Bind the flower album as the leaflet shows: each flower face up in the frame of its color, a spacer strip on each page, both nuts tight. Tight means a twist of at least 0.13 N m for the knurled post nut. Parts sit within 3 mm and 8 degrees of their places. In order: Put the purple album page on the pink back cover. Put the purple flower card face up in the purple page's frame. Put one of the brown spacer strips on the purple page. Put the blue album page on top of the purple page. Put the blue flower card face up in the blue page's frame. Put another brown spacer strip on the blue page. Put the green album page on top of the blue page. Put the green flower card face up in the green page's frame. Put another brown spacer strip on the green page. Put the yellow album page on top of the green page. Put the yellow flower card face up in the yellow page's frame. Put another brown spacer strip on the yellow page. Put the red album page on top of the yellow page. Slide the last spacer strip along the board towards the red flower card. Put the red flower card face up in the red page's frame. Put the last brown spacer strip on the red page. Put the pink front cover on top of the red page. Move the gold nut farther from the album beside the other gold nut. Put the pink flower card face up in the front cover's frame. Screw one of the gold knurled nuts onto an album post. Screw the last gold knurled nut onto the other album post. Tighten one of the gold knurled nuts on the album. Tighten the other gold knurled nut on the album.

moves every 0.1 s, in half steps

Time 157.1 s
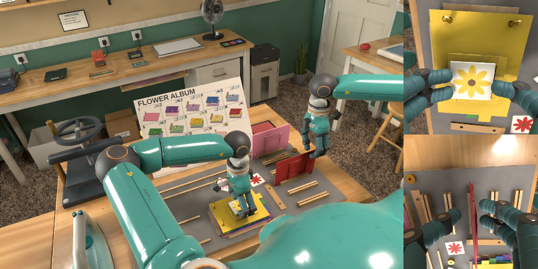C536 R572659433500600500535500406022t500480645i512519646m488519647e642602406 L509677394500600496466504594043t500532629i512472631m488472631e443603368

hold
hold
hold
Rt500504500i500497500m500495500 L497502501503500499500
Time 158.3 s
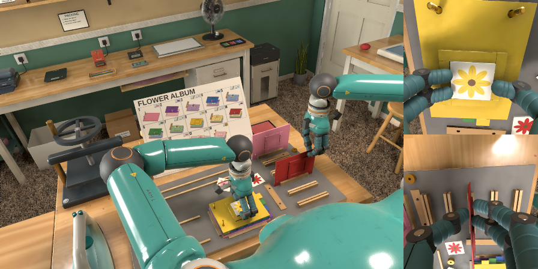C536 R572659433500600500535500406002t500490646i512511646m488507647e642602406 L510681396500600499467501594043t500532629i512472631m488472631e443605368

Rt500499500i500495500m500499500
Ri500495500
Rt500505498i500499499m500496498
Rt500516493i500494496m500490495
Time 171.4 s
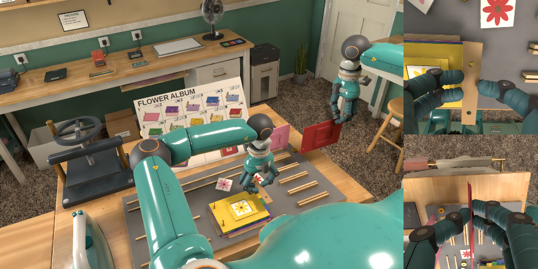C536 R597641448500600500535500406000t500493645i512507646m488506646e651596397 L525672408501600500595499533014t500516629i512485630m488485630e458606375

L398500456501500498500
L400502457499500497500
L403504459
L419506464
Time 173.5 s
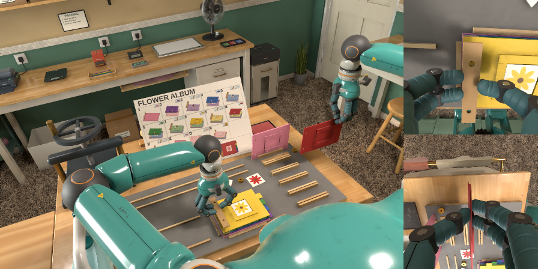C536 R597641448500600500535500406000t500493645i512507646m488506647e650596397 L492676392504600498594497534014t500516629i512485630m488485630e427607355

L500510500
L500516500
L500524500
L498530499
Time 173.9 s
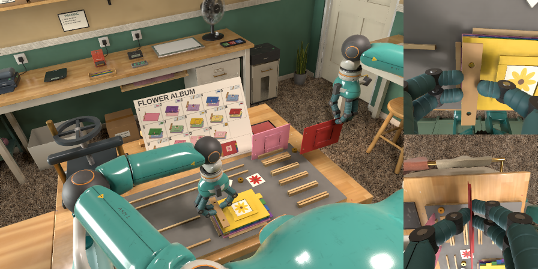C536 R597641448500600500535500406000t500493645i512507646m488506647e650596397 L492678392504600499594497534015t500516628i512484629m488484629e427607355

L498534499
Li500501501
L500502500m500501501
L501500498
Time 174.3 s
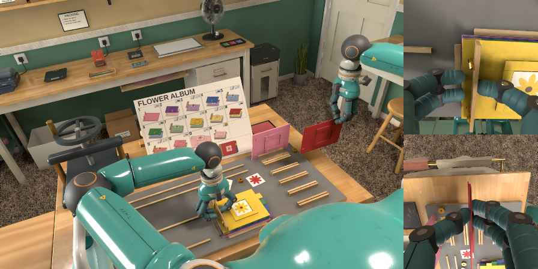C536 R597641448500600500535500406000t500493645i512507646m488506647e650596397 L492681392504600498594497534012t500515629i512486630m488486629e427610355

Lt500499500i500501500
Lm500501500
Lt500498500i500502500m500501500
Lm500501500
Lt500498499m500501500
Li500501500m500502500
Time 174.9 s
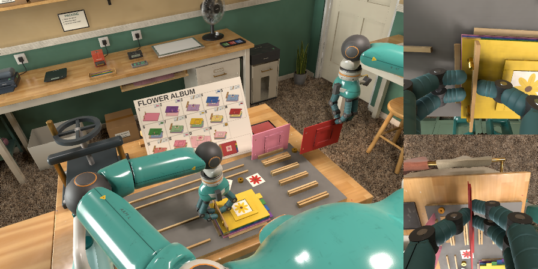C536 R597641448500600500535500406000t500493645i512507646m488506647e651596397 L492681392504600498594497534008t500513629i512488630m488488630e427610355

Rt500520489
Li500501500
Lt500498500
Li500501500
L500498500t500497499i500501500m500501500
L504496498i500502499m500501499
L507496497t500497498m500502499
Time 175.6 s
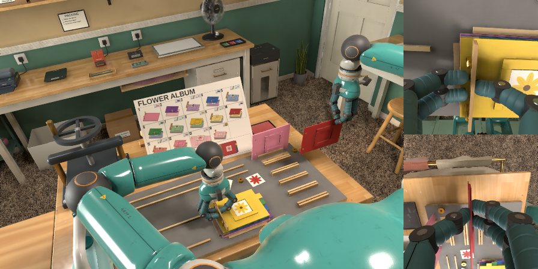C536 R597641448500600500535500406000t500493645i512507646m488506646e650596397 L493681392504600498594497534004t500511628i512490629m488490629e427610356

L506496499t500497499
Li500501500m500502500
Li500501500
Li500502500
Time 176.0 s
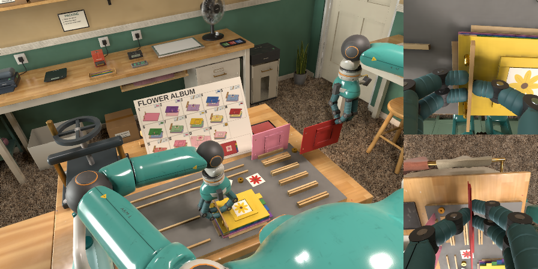C536 R597641448500600500535500406000t500493645i512507646m488506646e650596397 L493680392504600498594497534002t500509628i512490629m488491629e427610356

Lt500498500m500502500
Lt500498499
Li500502500m500502499
Lt500498499
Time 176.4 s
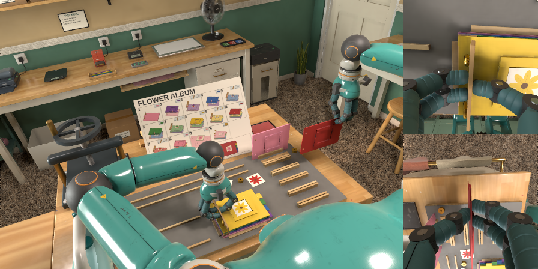C536 R597641448500600500535500406000t500493645i512507646m488506646e650596397 L493680392504600498594497534000t500509628i512491630m488491630e427610356

Lm500503499
L501496498
L503492499t500497499i500502499
L503482502
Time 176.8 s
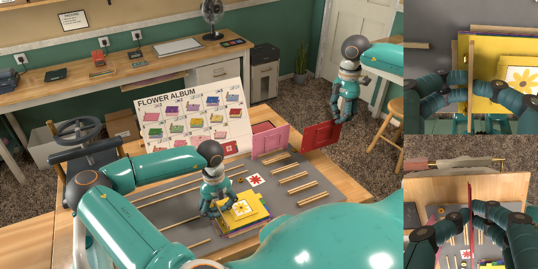C536 R597641448500600500535500406000t500493645i512507646m488506646e650596397 L493679392504600498594497534000t500509629i512491630m488492630e427609356

L503472502
L498468503500504500500i500503499
L491470506498510499500
L476480516498520499500
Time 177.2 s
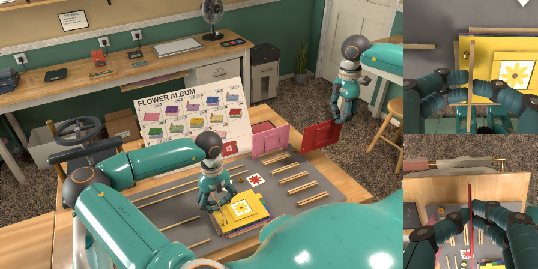C536 R597641448500600500535500406000t500493645i512507646m488506646e650596397 L493673393504600498595497530000t500509629i512492630m488492630e427606355

L463492526496530500500
L453500530496536500500
L452500529497538498500
L453500530497540498500
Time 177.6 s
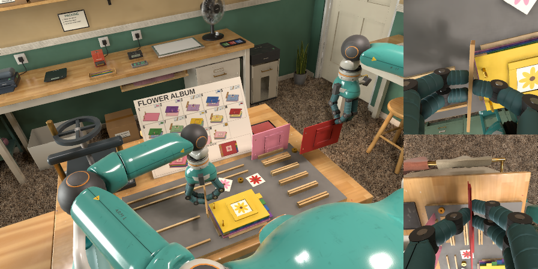C536 R597641448500600500535500406000t500493645i512507646m488506646e650596397 L482672399504600494600496502000t500509629i512492630m488492630e425607353

L453502530497540498500
L453516530497540498500
L453536530497538498500
L458550526497534498500
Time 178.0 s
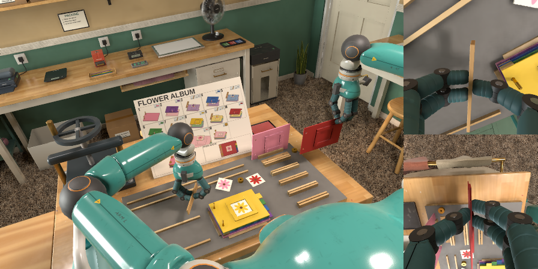C536 R597641448500600500535500406000t500493645i512507646m488506646e651596397 L473677406504599489596493474000t500509629i512492630m488492630e425610353

L469552521498526496500
L481542512499516497500
L492530505500506500500
L500520500
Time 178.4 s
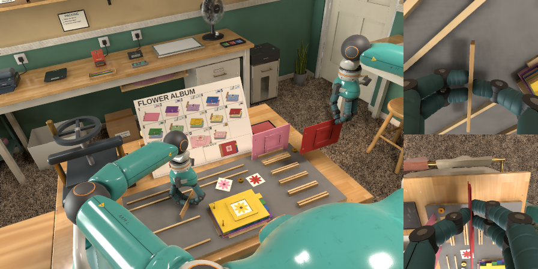C536 R597641448500600500535500406000t500493645i512507646m488506646e650596397 L469685408504599487593491465000t500509629i512492630m488492630e425616354

L500516500
L500510500
hold
hold
L497498501502500501500i500502499
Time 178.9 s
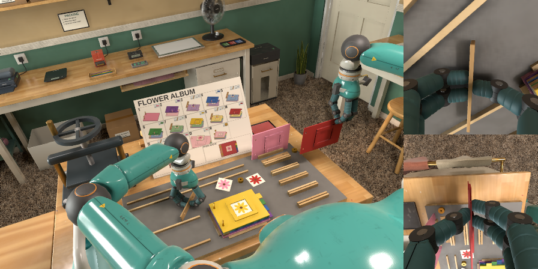C536 R597641448500600500535500406000t500493645i512507646m488506646e650596397 L469687408504599488593492465000t500509629i512492630m488492630e425617354

L493498503503500502500t500499500i500501500m500501500
L491498504505500503500t500501500i500499500m500499500
L489500503508500502500t500502500i500498500m500498500
L488500504510500504500t500503500i500497500m500497500
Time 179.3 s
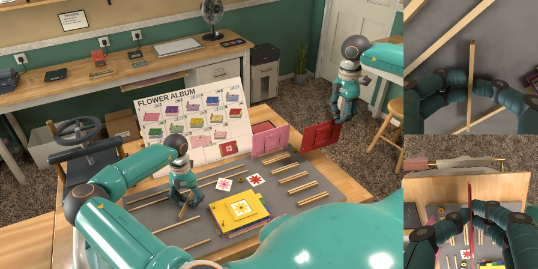C536 R597641448500600500535500406000t500493645i512507646m488506646e650596397 L468687408503600491593494465001t500510629i512491631m488491630e424616353

L486498503510498506500t500504500i500496500m500496500
L483498504510498506500t500511501i500490500m500490500
L486498503510500504500t500515502i500485500m500485500
hold
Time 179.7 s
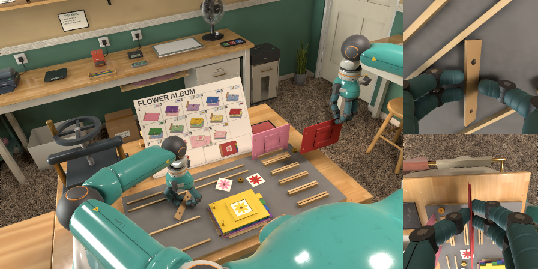C536 R597641448500600500535500406000t500493645i512507646m488506646e650596397 L464687410499600499594501465021t500520630i512482630m488482630e422615350

L499500497502500501500
L505502491t500503500
L507502488e498492496
L505500489t500500499
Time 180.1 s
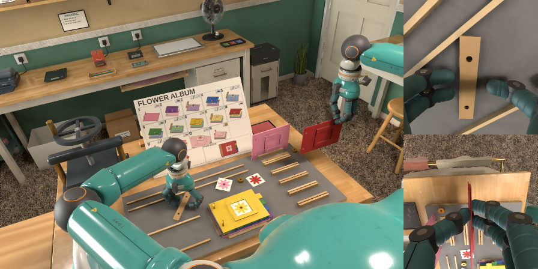C536 R597641448500600500535500406000t500493645i512507646m488506646e650596397 L465687408498600500594502465036t500527631i512474631m488474630e421615350

L502498497t500500499
R500500500
hold
hold
